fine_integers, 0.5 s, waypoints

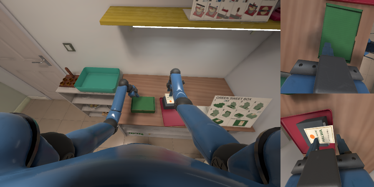R 626 -256 979, -20 -4 -98, 97 11 -20, 59. L 565 54 986, 8 -45 -89, -100 -2 -7, 0. Base. Camera 101 4 1735, 55 3 -83, 5 -100 0
62561,-25595,97851,-20017,-22422,2424,5933,56500,5388,98644,19926,-19812,5586,0,0,0,0

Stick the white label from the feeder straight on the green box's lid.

61787,-25640,94933,-20016,-22419,2424,5933,56510,5388,98638,19927,-19811,5582,25,-11,2,0
